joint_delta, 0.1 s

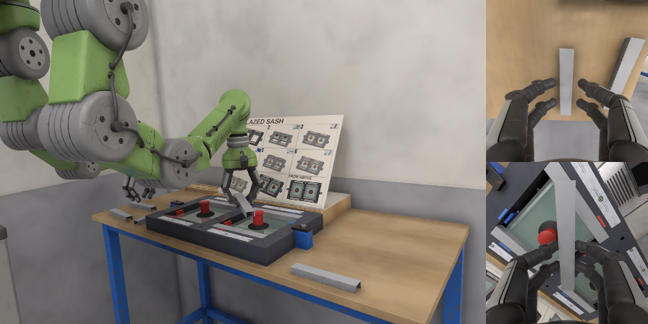R joints -13 -13 64 64 119 149 -10, 484 -105 101, 2 1 -100, -78 62 -1, 19, tips 19 -17 146, 18 17 146, -18 17 146, -18 -17 146. L joints 27 8 32 69 125 142 99, 493 406 47, 0 0 -100, -100 -1 0, 32, tips 18 24 147, 18 -24 147, -18 -24 147, -18 24 146. Torso joints 714. Base. Camera -189 -697 351, 75 64 -16, 64 -76 -7

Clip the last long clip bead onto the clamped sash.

R423494508495517496447485t500511496i500483493m500483493r500517493 L500500500500501500500499t500500500i500500500m500500500r500500500 B500500500
